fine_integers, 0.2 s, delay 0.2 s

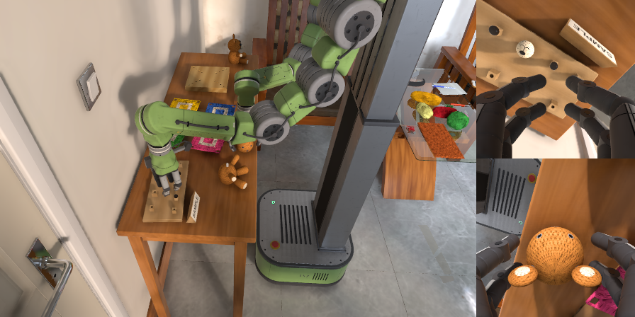R 307 45 814, 0 0 -100, 93 37 0, 78, tips 18 -47 146, 18 47 146, -18 48 146, -18 -47 146. L 531 325 876, 0 0 -100, -56 83 0, 21, tips 18 18 146, 18 -18 147, -18 -19 146, -18 19 147. Base. Camera 301 984 1643, 2 -72 -70, -100 -5 2
30703,4531,81374,-17611,-25977,-12,7819,1837,-4695,14624,1842,4724,14638,-1842,4753,14641,-1842,-4690,14617,53115,32456,87558,9245,-29997,19,2068,1810,1829,14644,1842,-1839,14659,-1842,-1862,14646,-1842,1889,14695,0,0,0

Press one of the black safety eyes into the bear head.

30698,4395,81276,-17590,-25992,-10,7690,1835,-4551,14623,1842,4569,14642,-1842,4598,14645,-1842,-4500,14616,53122,32458,87551,9244,-29993,25,2030,1809,1830,14640,1842,-1850,14655,-1842,-1849,14651,-1842,1848,14690,-4,6,-1
